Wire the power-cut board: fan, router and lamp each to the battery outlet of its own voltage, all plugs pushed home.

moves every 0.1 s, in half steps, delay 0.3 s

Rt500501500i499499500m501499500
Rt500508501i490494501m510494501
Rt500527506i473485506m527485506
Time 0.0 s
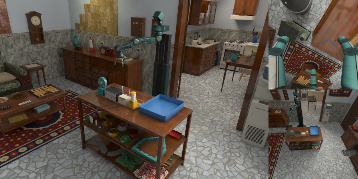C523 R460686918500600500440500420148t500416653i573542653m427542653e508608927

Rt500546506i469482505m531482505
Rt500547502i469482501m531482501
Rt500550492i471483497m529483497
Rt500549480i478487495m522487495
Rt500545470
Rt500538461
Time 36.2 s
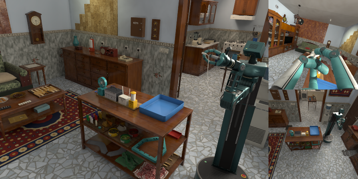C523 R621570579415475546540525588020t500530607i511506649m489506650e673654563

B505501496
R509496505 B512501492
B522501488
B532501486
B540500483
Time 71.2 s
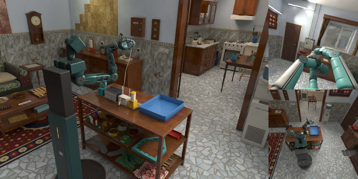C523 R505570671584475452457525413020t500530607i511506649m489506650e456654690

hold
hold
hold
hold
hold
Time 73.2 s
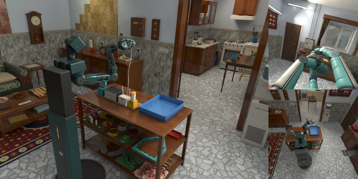C523 R505570671584475452457525413020t500530607i511506649m489506650e456654690

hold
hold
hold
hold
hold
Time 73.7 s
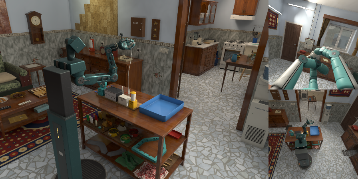C523 R505570671584475452457525413020t500530607i511506649m489506650e456654690

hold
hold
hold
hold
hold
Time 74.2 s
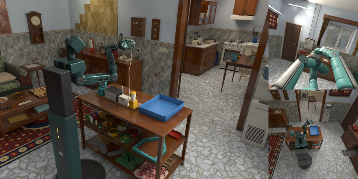C523 R505570671584475452457525413020t500530607i511506649m489506650e456654690

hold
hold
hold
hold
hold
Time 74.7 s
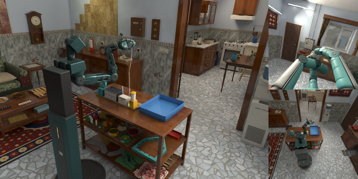C523 R505570671584475452457525413020t500530607i511506649m489506650e456654690

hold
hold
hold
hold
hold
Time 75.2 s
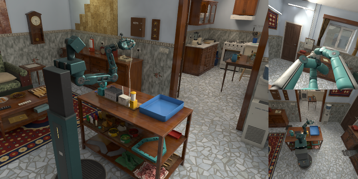C523 R505570671584475452457525413020t500530607i511506649m489506650e456654690

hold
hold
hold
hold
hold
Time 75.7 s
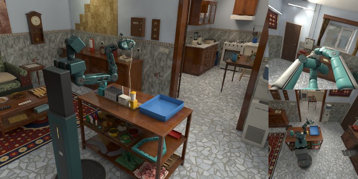C523 R505570671584475452457525413020t500530607i511506649m489506650e456654690

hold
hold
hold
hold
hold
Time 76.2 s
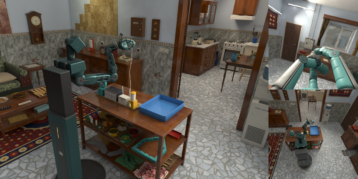C523 R505570671584475452457525413020t500530607i511506649m489506650e456654690

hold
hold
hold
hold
R511512505500494502500
R522526511499488506500
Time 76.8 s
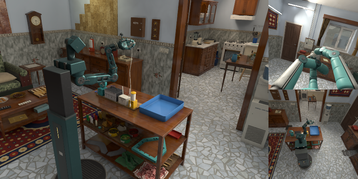C523 R505570671584475452457525413020t500530607i511506649m489506650e456654690

R535544517499478508500
R541556521497468510500
R546572524496458513500
R544582528494450513500
R532592530488446514500
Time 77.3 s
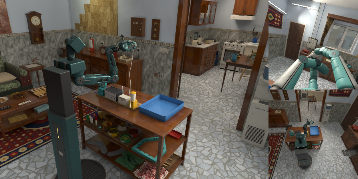C523 R511578675591479465470522407020t500530607i511506649m489506650e460659683

R516596528484446514500
R494598527484448514500
R475596526486450512500
R459594524487452508500
R449590523489454506500
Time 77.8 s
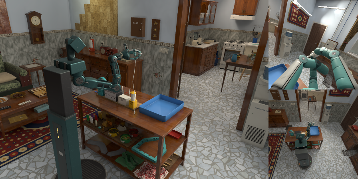C523 R518599683599489506507512401020t500530607i511506649m489506650e466675661

R443586526489454506500
R442582530489456506500
R442580534491460505500
R443580540494462503500
R443578544494462501500
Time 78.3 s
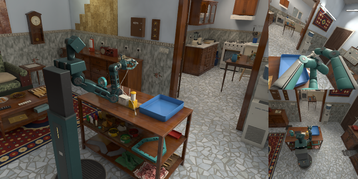C523 R506623691588498547547503412020t500530607i511506649m489506650e459692647

R446578546494464501500
R446578546494464501500
R445578544496464503500
R447578544496466503500
R448578546496466501500
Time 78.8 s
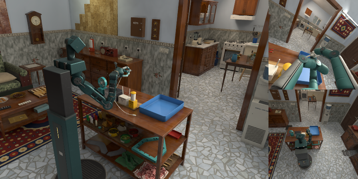C523 R491644702568503573573499432020t500530607i511506649m489506650e445707645

R446578548498470500500
R446580548498472500500
R446580548498474500500
R446578548500474500500
R446578548500476500500
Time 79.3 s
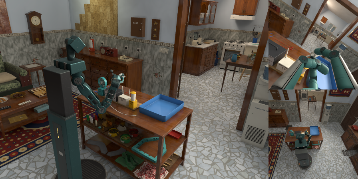C523 R474667716542505591591498458020t500530607i511506649m489506650e429718646

R448578546500476500500
R448578546498476500500
R446578548498476500500
R446578548500478500500
R446578546500480502500
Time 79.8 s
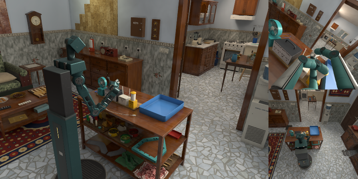C523 R461686727523505597597498477020t500530607i511506649m489506650e416723646

R445580544498484500500
R445580544498486500500
R445580544498488500500
R446580546498488500500
R447582544498488500500
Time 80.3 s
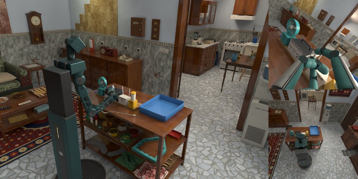C523 R446707740506505600600498494020t500530607i511506649m489506650e408725646

R453582539498490500500
R462574530498492498500
R471564524498492498500
R480550517
R487538510498498498500
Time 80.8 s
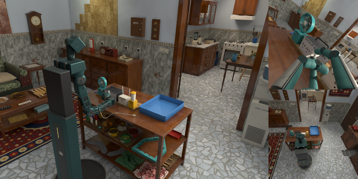C523 R431730751495506600600498505020t500530607i511506649m489506650e405725648

R493520505
hold
R500500500498500500500
hold
hold
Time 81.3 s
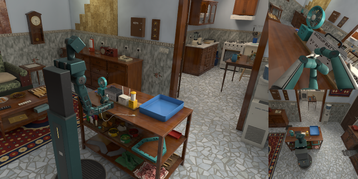C523 R428738754493507599600497507020t500530607i511506649m489506650e405725650

hold
hold
R505510507502500500500
R512520514504500501500
R519530524506500501500
R522534529506500501500
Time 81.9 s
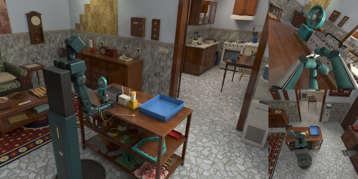C523 R428738754493508599600497507020t500530607i511506649m489506650e406725651

R522532529
R520524526
R515516520
R512510514
R507504507
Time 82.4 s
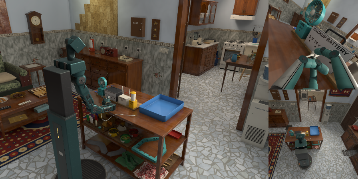C523 R434746761493503600600497508020t500530607i511506649m489506650e414720660

hold
hold
hold
R500500500
R503500504
